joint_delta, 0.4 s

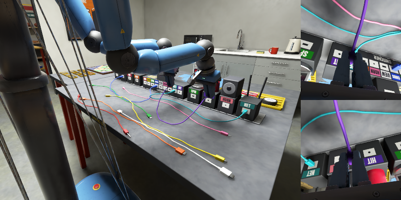R joints 18 -1 99 5 -73 -13, 508 -336 118, 42 -5 -90, 10 100 -1, 11. L joints -45 20 73 -20 -80 58, 506 -104 120, 40 8 -91, -20 98 0, 11. Torso joints 831. Base. Camera -169 -624 377, 65 66 -39, 71 -70 -1

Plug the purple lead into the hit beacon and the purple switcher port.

R449529416506556489489 L528533400531607395489 B500500500
